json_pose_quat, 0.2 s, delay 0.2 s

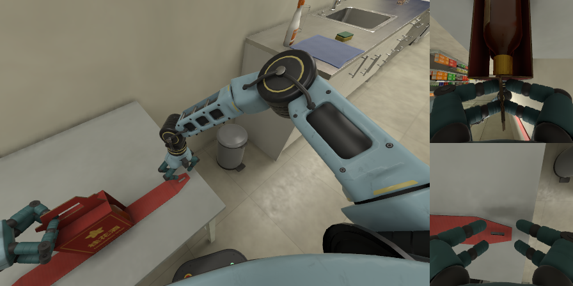R 450 30 823, -4 9 -99, 42 -90 -10, 40, tips 18 -28 112, 19 28 112, -19 28 112, -19 -28 112. L 303 291 972, 37 -78 -50, 90 43 1, 4, tips 18 13 106, 19 -8 103, -19 -6 105, -19 9 106. Base. Camera 122 -17 1394, 59 -16 -79, -25 -97 0
{"right": {"position": [0.450, 0.030, 0.823], "rotation": [0.051, -0.975, -0.218, 0.011], "gripper": 0.040, "thumb": [0.018, -0.028, 0.112], "index": [0.019, 0.028, 0.112], "middle": [-0.019, 0.028, 0.112], "ring": [-0.019, -0.028, 0.112]}, "left": {"position": [0.303, 0.291, 0.972], "rotation": [0.423, 0.467, 0.731, -0.264], "gripper": 0.004, "thumb": [0.018, 0.013, 0.106], "index": [0.019, -0.008, 0.103], "middle": [-0.019, -0.006, 0.105], "ring": [-0.019, 0.009, 0.106]}, "base": [0.000, 0.000, 0.000]}

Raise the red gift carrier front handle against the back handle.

{"right": {"rotation": [0.052, -0.974, -0.218, 0.011]}, "left": {"position": [0.304, 0.288, 0.966], "rotation": [0.424, 0.464, 0.729, -0.272], "gripper": 0.000, "thumb": [0.019, 0.009, 0.102], "index": [0.019, -0.003, 0.100], "middle": [-0.019, 0.002, 0.099], "ring": [-0.019, 0.000, 0.098]}}
